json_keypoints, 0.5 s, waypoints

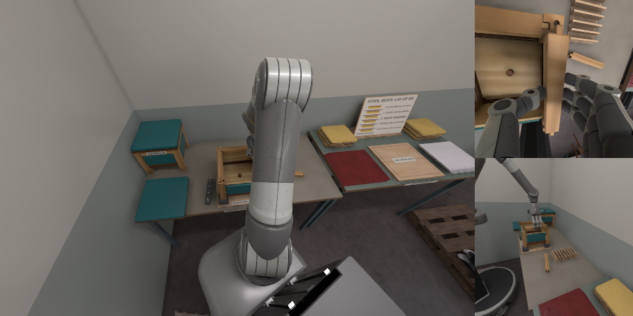R 473 -323 269, -7 -21 -97, -41 -89 22, 27, tips 0 -26 175, 30 24 177, 0 24 177, -30 24 177. Base. Head -32 49. Camera 6 115 969, 56 -34 -75, -52 -85 0
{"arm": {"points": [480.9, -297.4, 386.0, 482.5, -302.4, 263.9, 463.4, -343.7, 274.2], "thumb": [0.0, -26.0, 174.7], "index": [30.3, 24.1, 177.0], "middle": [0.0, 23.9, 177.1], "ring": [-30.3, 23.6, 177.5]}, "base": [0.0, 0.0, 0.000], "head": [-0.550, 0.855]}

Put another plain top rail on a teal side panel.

{"arm": {"points": [478.0, -298.0, 372.0, 476.8, -309.6, 251.5, 463.7, -337.8, 258.6], "thumb": [0.0, 0.4, 163.2], "index": [30.3, 9.8, 172.4], "middle": [0.0, 9.8, 172.5], "ring": [-30.3, 8.9, 172.4]}, "head": [-0.547, 0.855]}
